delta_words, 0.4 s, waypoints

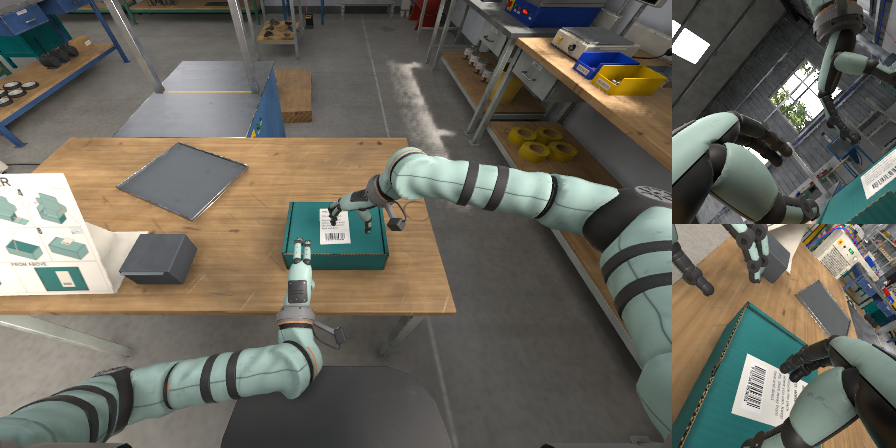R 34 465 350, 0 100 0, -94 0 33, 69, tips 13 0 105, 18 80 106, 3 82 106. L -62 461 264, -1 51 86, 6 86 -51, 45, tips 13 -11 104, 18 -68 105, 3 -69 105. Base. Head 0 48. Camera 1406, 0 80 61, 100 0 0

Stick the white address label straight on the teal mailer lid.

R right 80 up 33 near 16 cw 1 open 3t500499500i500501500m500500500 L left 19 up 2 near 6 tipaway 0 open 7t500504500i500496500m500497500 B500500500 E499500
